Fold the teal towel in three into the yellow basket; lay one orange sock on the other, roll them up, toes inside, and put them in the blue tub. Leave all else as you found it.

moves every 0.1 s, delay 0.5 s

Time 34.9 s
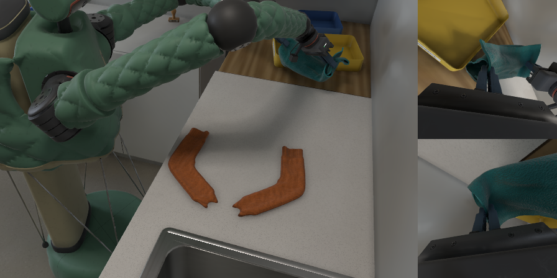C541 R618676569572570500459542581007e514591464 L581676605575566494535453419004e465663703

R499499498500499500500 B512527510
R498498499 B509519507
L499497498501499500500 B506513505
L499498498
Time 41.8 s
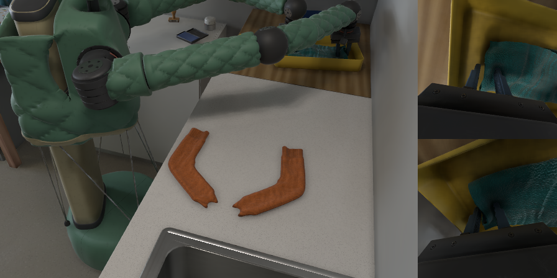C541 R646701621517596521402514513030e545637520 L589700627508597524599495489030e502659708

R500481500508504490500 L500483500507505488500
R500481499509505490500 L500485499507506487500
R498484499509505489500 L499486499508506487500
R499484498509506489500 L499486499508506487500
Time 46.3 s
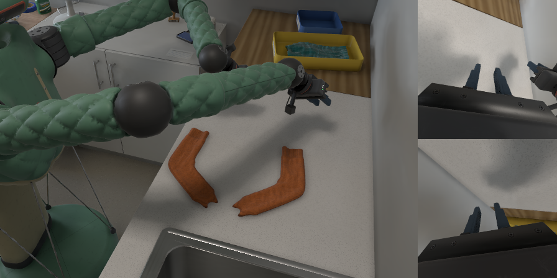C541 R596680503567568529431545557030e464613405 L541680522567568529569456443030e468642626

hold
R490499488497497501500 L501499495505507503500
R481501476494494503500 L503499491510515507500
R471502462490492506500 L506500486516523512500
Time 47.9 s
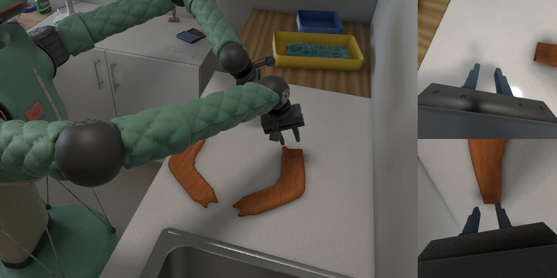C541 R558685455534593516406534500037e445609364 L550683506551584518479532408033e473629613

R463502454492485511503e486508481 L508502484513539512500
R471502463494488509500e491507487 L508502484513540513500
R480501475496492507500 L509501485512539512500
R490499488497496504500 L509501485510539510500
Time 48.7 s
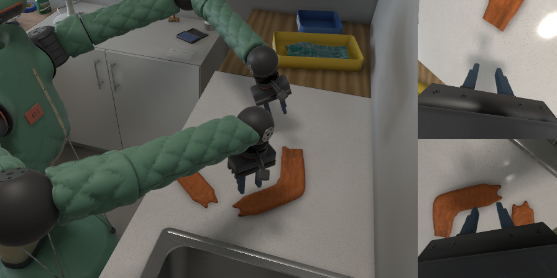C541 R528689416501600501411502455040e426611341 L559685491531595509405531501036e479628597

L508501484503542508500e510516474
L508501484503543508500e510516471
L508501485502542507500e511516468
L508501486502540507500e510516466
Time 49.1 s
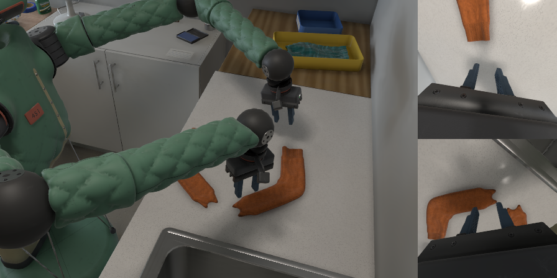C541 R527689414500600500411500454040e425611341 L563687484521598505420514558040e483631589

L507500487502538507500e509515464
L505500489502531506500e507513467
L503500494501521504500e506510473
L501499498501512502500
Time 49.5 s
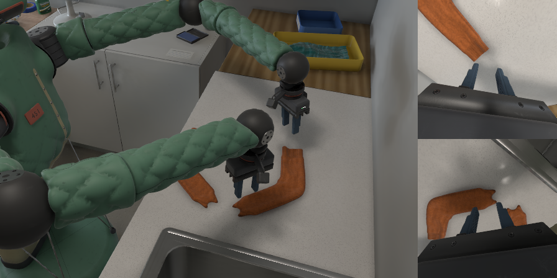C541 R527689414500600500411500454040e425611341 L568688476508600499475503597039e486635580

hold
hold
hold
hold
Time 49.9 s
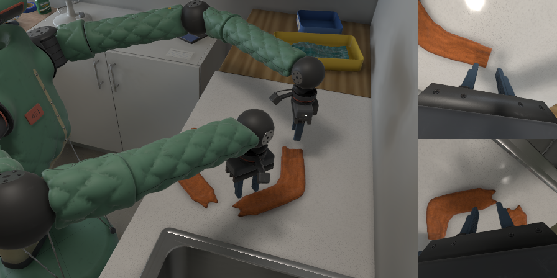C541 R527689414500600500411500454040e425611341 L570689472500600500515500599039e488638571

hold
R499499501
L500499502
hold
hold
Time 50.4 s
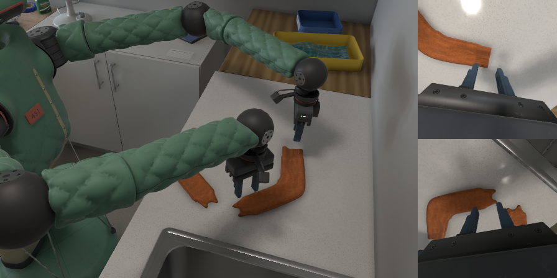C541 R527689414500600500411500454040e425611341 L570689472500600501517499599039e488638570

hold
R499506501 L497506500
R498515501 L497514499
R498521500 L497520498
R498521500 L497522497
R498519500 L497520498
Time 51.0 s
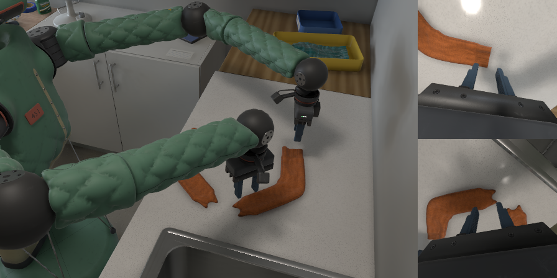C541 R527689414500600500411500454040e426611341 L570689472500600501517499599039e488638570

R498515501 L497515500e502512492
R498511501 L497511500e502510491
R498510501e509507505 L498510501e502510491
R499509501 L499509501
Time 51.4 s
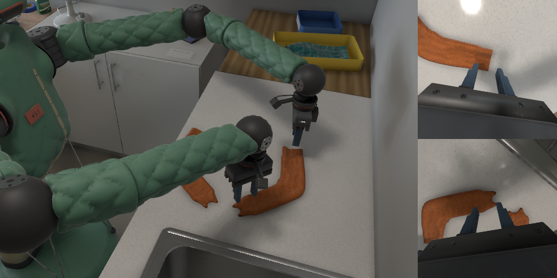C541 R527697414500600500411500454040e427615340 L569697471500600501517499599039e489643570

R500508501500500500492 L499508501499500500493
R500504501 L499505499
R501500502500500500484 L499501499500500500490
R502500502 L498499498
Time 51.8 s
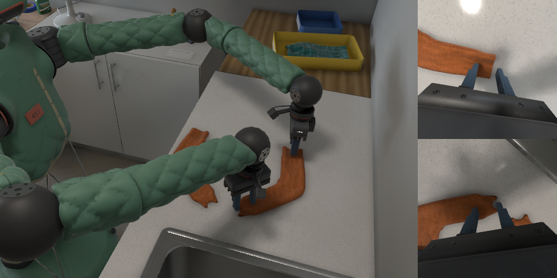C541 R527703414500600500411500454040e428617340 L569703470500600501517499599039e489645570

R502500502500500500492 L499499498500500500493
R502500502 L499499498
R501500502500500500493 L499499498500500500493
R501500503 L498499498
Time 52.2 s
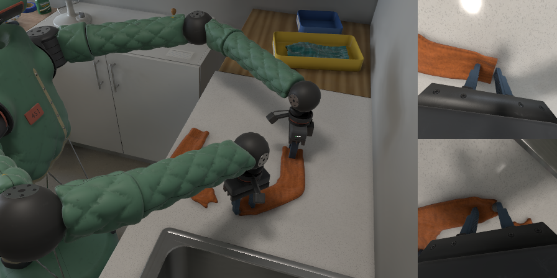C541 R527706414500600500411500454024e428618340 L569706470500600500517500599023e489647570

R501500503500500500495 L498499498500500499495
R501500502 L498499498500500499495
R501500502 L499499499500500500500
L499499499
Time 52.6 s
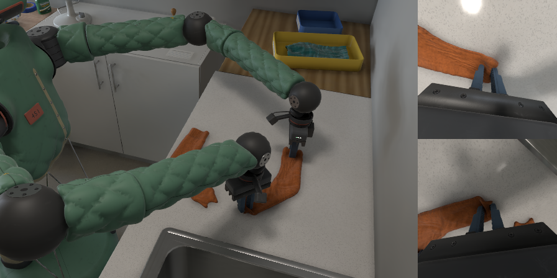C541 R528706415500600500411500454008e429618341 L569706469500600500517500599009e489647569

hold
L499499501500500500490
L499499501
R499498501500500499500 L498497501498500500500
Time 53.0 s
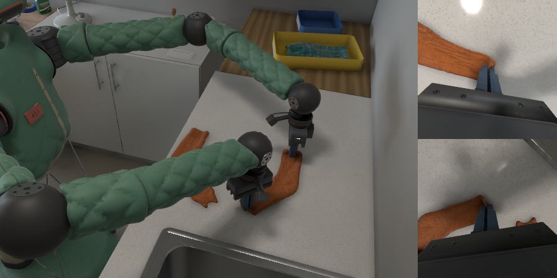C541 R529706415500600501411501454003e430619341 L568706468500600500517500599003e489647568

R498488502505502492500 L495488501490497502500
R496476503511503484500 L491476501482494505500
R493464503516505479500e464507467 L487466502475492507500e496516532
R491460504519507479500e461510466 L483461501472490508500e495519536
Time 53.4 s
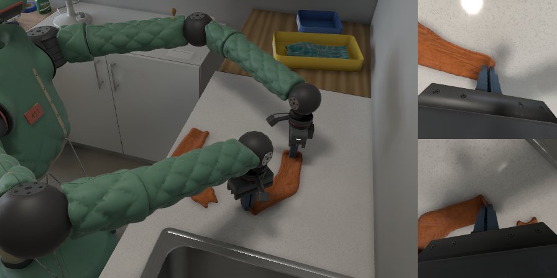C541 R529706415500600501411501454003e430619341 L569706468500600500517500599003e490647568

R488465504519508486500 L479464503475485511500e494519534
R487474504518509495500 L475471505481481515500
R486481504517510502500 L469479507488477519500
R484482505517510506500 L462482509493474523500
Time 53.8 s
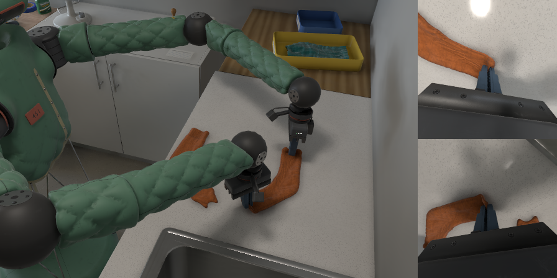C541 R529700416516598511411519458003e419619331 L566700467496598483511518598003e488649579

R481483505518510510500 L457483509496473525500e490503528
R478483505519511513500 L456484509498473526500e489498527
R477484505520512515500 L455484509498472527500
R478485506519512515500e491512492 L457485509499472526500
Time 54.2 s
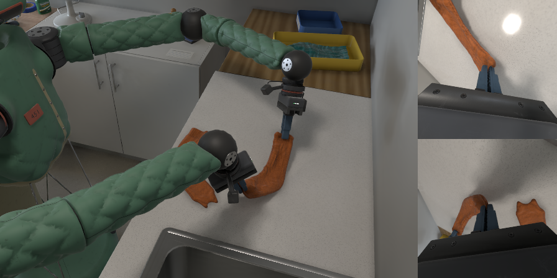C541 R524687417534588532412542478003e405624321 L557686469488586451483547587003e484655596

R479487505517512517500e494507495 L459486510499472526500
R478489505514513520500 L458488510500471527500
R479492505510512521500 L459492510502473526500e485494525
R481495504506510521500 L461494509504475525500e486489521
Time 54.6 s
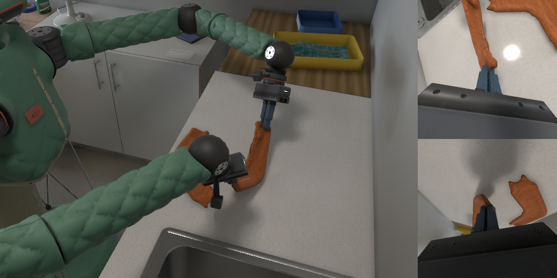C541 R516680419528582550405530504003e398629315 L539679472481578440435536567003e478654611

R482498503504510522500 L461497509506474527500e486488520
R483499503502509522500 L463501510507476526500e488487515
R482501504500509524500 L462503510508476527500e488486514
R481502504498508526500 L462503510509476527500e488485513
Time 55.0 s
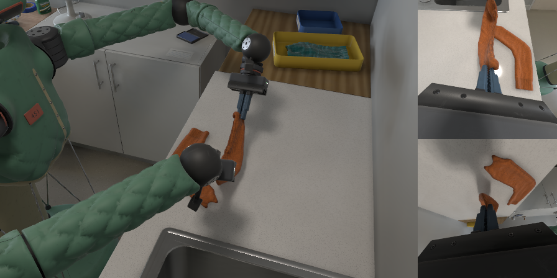C541 R506675421517574565404497528003e393631312 L520674476480569431404501529003e471651625

R481503504497508526500 L462503510509476527500e489485510
R483503504497508525500 L463503509509476527500e489486510
R485504503497507523500 L464503509509476527500e489486510
R488505503496506520500 L466505509509478525500e490488509
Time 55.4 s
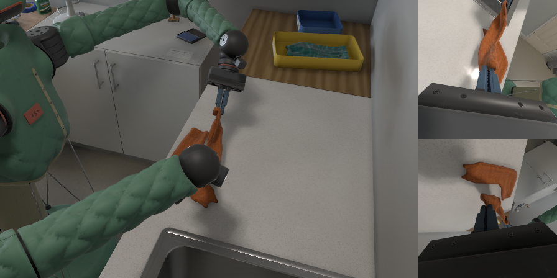C541 R499675422503574567413469539003e393628313 L506674479479568430406467496003e464643634

R490509503496505518500 L475510508508481521500e494492504
R493512504495505517500 L486516506508485516500e499494499
R501519503494505512500 L498522505508490510500e504496494
R507525502493503507500 L506525504508493505500
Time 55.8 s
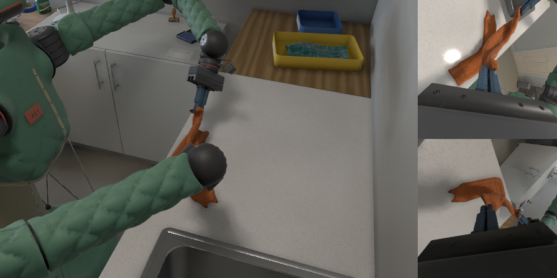C541 R492677423483574565436441550003e397625316 L490676483477569431434437459003e457636640

R509527502493502503500 L509525503507495502500
R508521502494502501500 L509521503505497501500
R504510501 L504511502503499500500
L500503501
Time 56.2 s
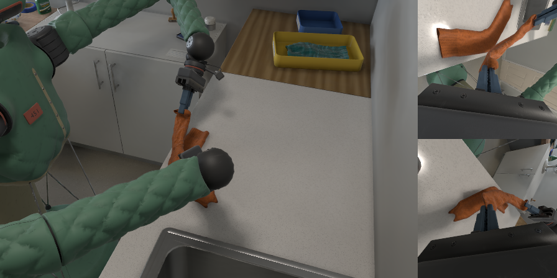C541 R489682424469572563457431558003e403623320 L481682486475570434466429438003e455631641

R499499500
hold
L499499501500499500500
hold
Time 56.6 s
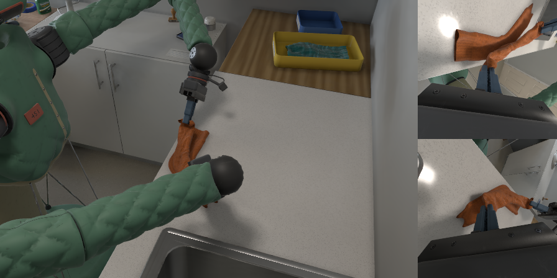C541 R493692425467575557463434565003e408623323 L485692487476575438473434430003e457632639

R502502501498500499500e510497507 L502502501502500500500
R506507501495500497500e514493511 L506507502505500498500
R510511502492500496500 L510512503508500497500
R511513501491500495500 L512514504509500496500
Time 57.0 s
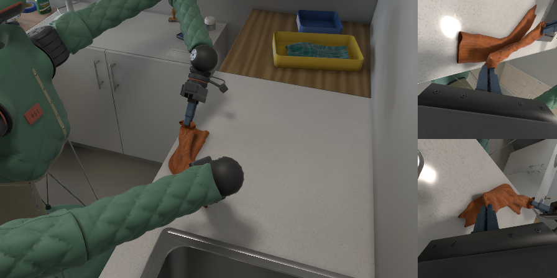C541 R493693425468575557462434565003e408624323 L485692487477576439473435429003e457632639

R511513501492500495509 L511513504509500496509e510489482
R509510501493500496500e514502509 L508510503508499497500
R506505500494500496519e512504507 L506505503507499498519
R503499499495500497500 L503499503505500498500
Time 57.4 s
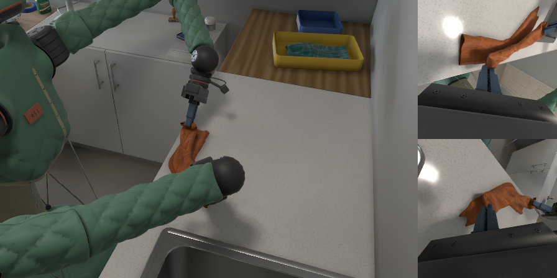C541 R495695425469579554461438568003e411621325 L487695487478579442472438426003e459629636

R500496499497500498500 L500496503503500498500
L499497502502500499500
hold
hold
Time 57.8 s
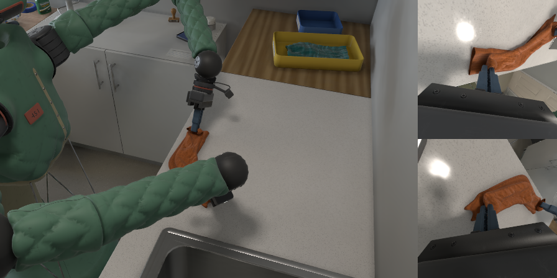C541 R500701425475587543457450575022e415620328 L492701488482587453469450419022e461624630

hold
hold
hold
R503497494 L501498508
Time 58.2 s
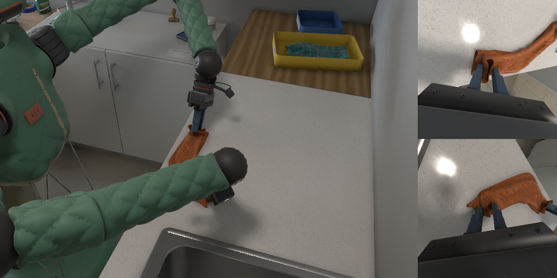C541 R500700424476588541456453576022e415619329 L492700489483588456469453417022e461622629

R507497487 L504497515
R508496485499500499500 L505496517
R507493487497500498508 L504495515502500499505
R505487490493500496500 L503490512505500498500e499491497
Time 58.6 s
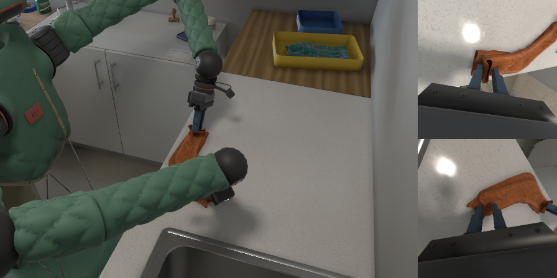C541 R500700424476588541456453576022e415619329 L492700489483588456469453417022e461622629

R502481495490500494516e503487508 L502485508508500497513e501481489
R500477498488499493500e503484509 L500480504511500496500
R499476497487498491503 L499478501514500495509
R498479492486493490500e500485507 L498480496516500494500
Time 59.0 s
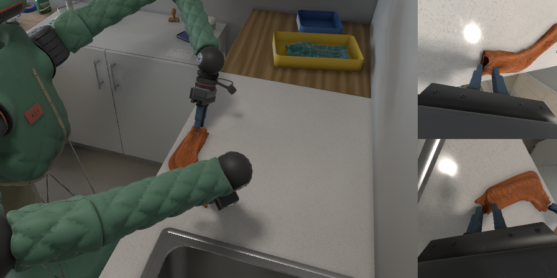C541 R504698418478590538455456578022e413619328 L495699495484589458468455416024e458623634

R496482487486486489500e498498500 L496485491516500494506
R496485480487479487500e493504494 L494493487514500494500
R495488475488475486504e487502491 L493500486512500495500
R494487474487472486500e483499490 L495501490
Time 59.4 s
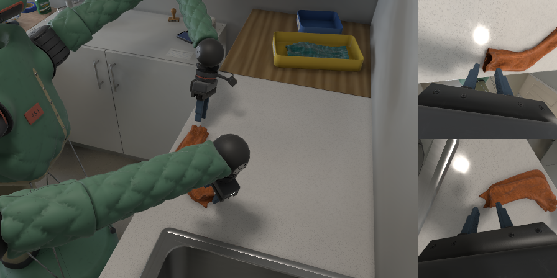C541 R505691416487596524450473582041e411611330 L495692497489595471466469411044e457612628

R494486474486471485500e480501488
R495486477487472486500e479505486 L499499502500500500500
R496485478487472486504e477507485
R496487477487472485500e474511483
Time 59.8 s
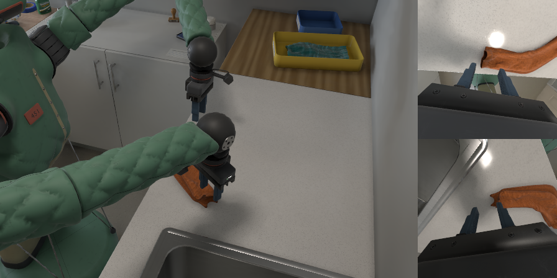C541 R503684407504600501423503564045e405610327 L493689491498600493465493407050e460599613

R496488476487471485503e470515481
R495489478487471485500
R496490481487472486504
R496492482486472485500
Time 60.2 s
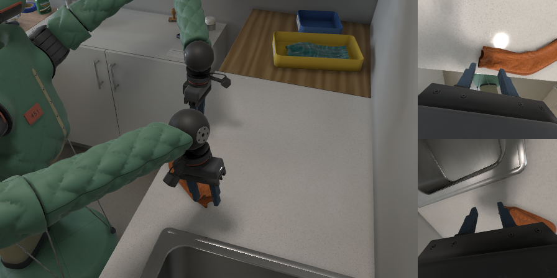C541 R501679398525596490408527529049e394611320 L493689491498600494465493407050e460598611

R496493483487472485503
R496494483487471485500 L499499502
R496494484487471486503
R495494485487471486500e465544486
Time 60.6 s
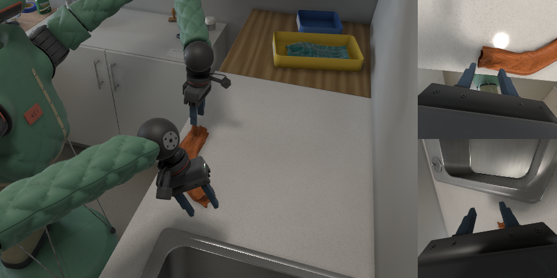C541 R500675387550586488414548482056e378619310 L493689491498600494465493407050e460598611

R495494485487472485504
R494495484487472485500
R494493486487471485500
R494494488488474486500
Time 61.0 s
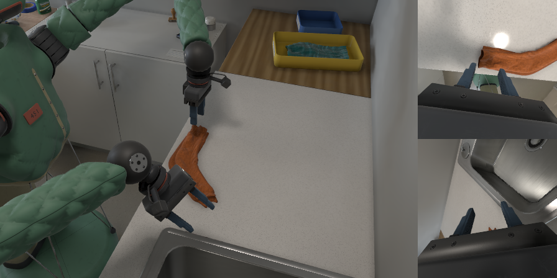C541 R498673379572569500446556437062e361635302 L493689491498600494465493407050e460598611

R494495489489476487504
R495496491490480490500
R495496493492484492500
R497497497496491495500
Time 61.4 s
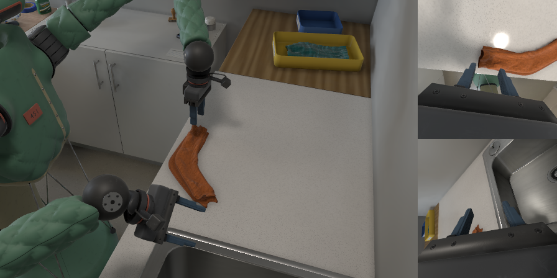C541 R496671373581556519485550415066e344652299 L493689491498600494465493407050e460598611

R498498499
R499498501499499500500
hold
hold
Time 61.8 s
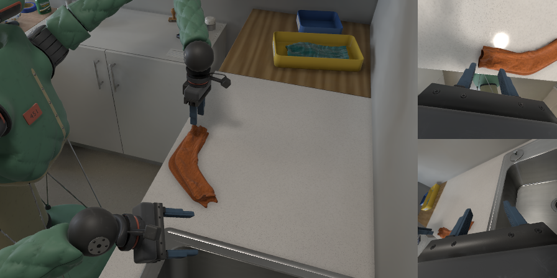C541 R494670369581547536519537409070e335659298 L493689491498600494465493407050e460598611

hold
hold
hold
R498499503
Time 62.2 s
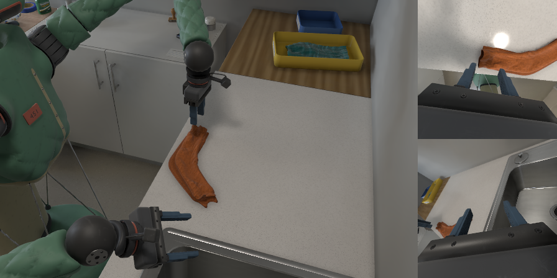C541 R494670368580547538522535409070e335660298 L493689491498600494465493407050e460598611

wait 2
R499498501 L500506501
L500514501
L500520502
L500521502e510511493
L500520502e509509493
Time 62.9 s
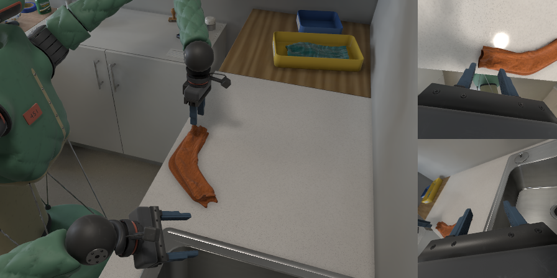C541 R494670368580547537522535409070e335660298 L493689491498600494465493407050e460598611

L500516501e508508493
L499513502e507508494
L499510502
L499509501
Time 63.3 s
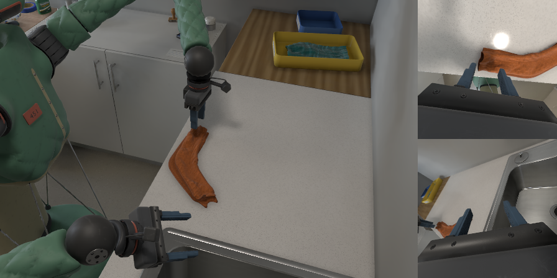C541 R494670368580547538522535409070e335660298 L493696491498600494465493407050e463601611

L500507501500500500492
L499504500
L498500499500500500483
L498499498501500499500
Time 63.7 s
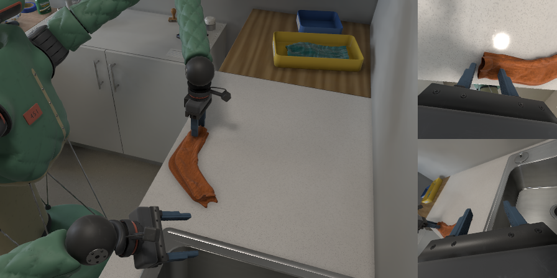C541 R494670368580547538522535409070e335660298 L494703491498600494465493407050e464604610

L498500498501500499492
L498499497
L498500498501500500492
L498500498
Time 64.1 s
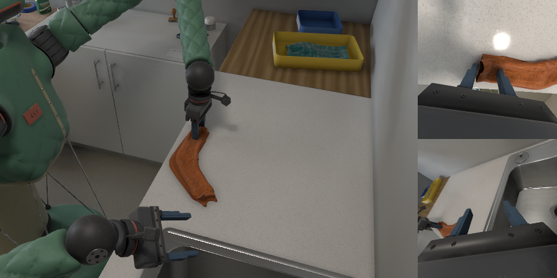C541 R494670368580547538522535409070e335660298 L493706491497600494465493407033e465605609

L497500498501500500492
L497500498
L498500498501500500495
L498500498
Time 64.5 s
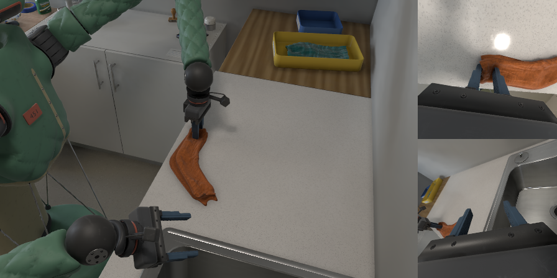C541 R494670368580547538522535409070e335660298 L493705490498600495465494407017e466604607

L498500498
L498500499500500499500
hold
hold
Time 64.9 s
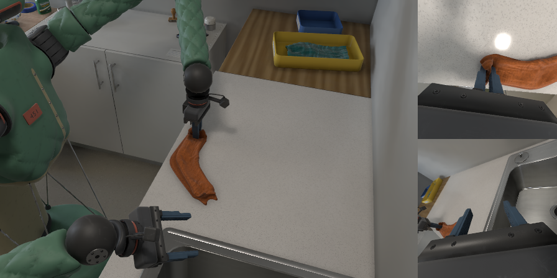C541 R494670368580547538522535409070e335660298 L493705488498600496465496407005e467603605

hold
R501498506 L500489496500502500500
R504498511 L502477490501504500500e502492487
R504499513 L504465485501505500500e500486482
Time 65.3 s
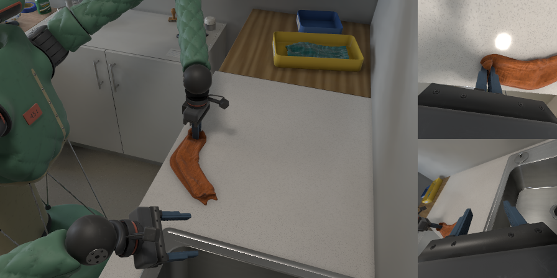C541 R494670368580547538522535409070e335660298 L492705487499600497465497407005e467603604

R504499513 L505457482501506499500e500486482
R504498513 L505453481501507499500e500487482
R504498513 L506452481501507499500e500486480
R503498513 L507455482501507500500e500488479
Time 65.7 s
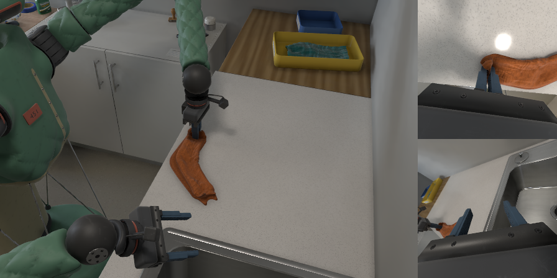C541 R495670370580547538522535409070e336659298 L493702486499600497463497407005e466601602

R504497514500499499500 L509454483501508499500e500488478
R504497514 L511455484502508498500e501489478
R503497515499498499500 L515454486502508498500e501489476
R504495520499496498500 L519454487503508497500e501490475
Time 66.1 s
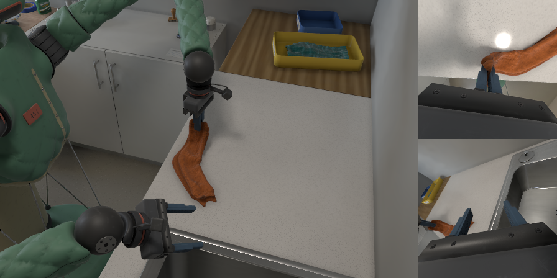C541 R497670375580547538522535409070e341655298 L496682477500600499453499412005e465593596

R506493527499495497504 L522453489503509496500e500490474
R507490535498493496500e527479504 L525453490504510496500e500490472
R507487543496490495506e531475506 L528454492504510496500e501491471
R507485546496489494500e534476507 L529455493504510495500e501492470
